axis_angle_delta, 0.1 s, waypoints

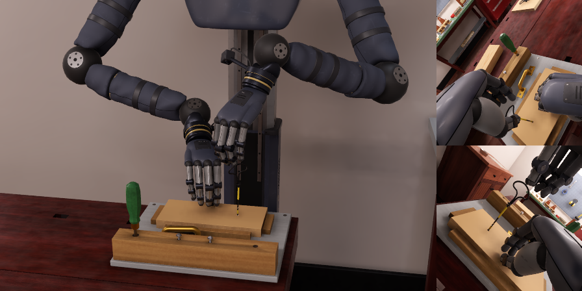R 431 -1 37, 36 14 -92, 87 32 39, 1, tips 15 39 124, 21 55 125, 4 55 125, -12 56 122, -27 58 110. L 457 43 157, -3 -2 -100, -87 49 1, 26, tips 14 -28 124, 22 -66 125, 1 -72 125, -13 -70 122, -28 -67 109. Base. Camera 1688 273 652, -91 -19 -36, -20 98 -1

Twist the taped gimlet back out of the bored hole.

right position: -0.1 -0.2 -0.8; rotation: -0.76 0.65 0.02 1.0; gripper: 1.8; thumb: -0.1 -1.8 0.3; index: 0.0 0.0 0.0; middle: 0.0 -0.1 0.0; ring: 0.0 0.0 0.0; little: 0.0 0.1 0.0
left position: -0.1 0.5 0.1; rotation: -0.01 0.00 -1.00 14.2; gripper: 2.7; thumb: 0.0 0.1 0.1; index: 0.0 -0.1 0.0; middle: 0.2 0.3 0.0; ring: 0.1 0.1 -0.1; little: 0.0 -0.4 0.0
base: 0.0 0.0 0.0
